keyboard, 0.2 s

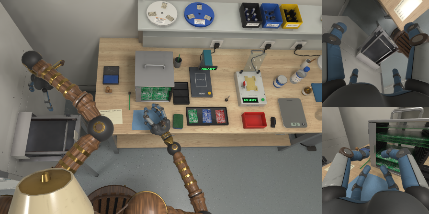R 36 1444 570, -51 3 86, 62 71 34, 54, tips 0 -37 179, 36 0 179, 0 36 179, -36 0 179. L -481 1237 589, 0 100 0, 100 0 3, 195, tips 0 110 179, 110 0 179, 0 -110 179, -110 0 179. Camera 1574, 7 92 38, 100 -7 0

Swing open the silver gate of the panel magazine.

R> a5 f3 w4 k1 q1 l1
